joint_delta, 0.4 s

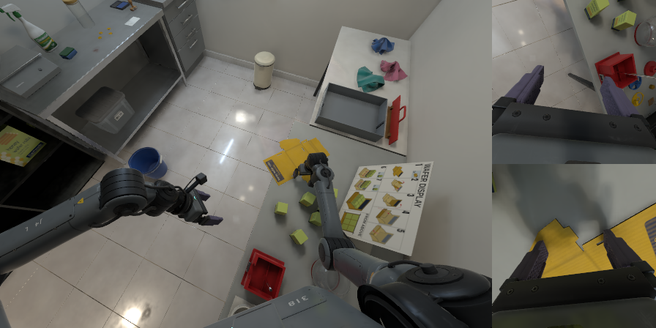R joints 1 4 22 84 -9 -84 3, 415 -419 802, 1 -5 -100, 27 96 -5, 92. L joints 78 46 -89 126 -65 1 -83, 335 71 1079, -13 -43 -89, -93 -26 26, 94. Torso joints 718. Base. Camera 216 -18 1668, 38 -12 -92, -30 -95 0

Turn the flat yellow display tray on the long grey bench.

R498497516502419472406501 B500500500
